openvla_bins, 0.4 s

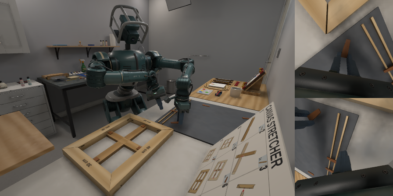R 86 58 855, 35 89 29, -93 30 21, 0. L 176 124 746, 0 94 35, -8 -35 93, 18. Base. Camera 422, 0 -94 -35

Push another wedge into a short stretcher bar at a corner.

131 126 129 128 128 128 0 147 93 168 128 128 128 0 128 128 128
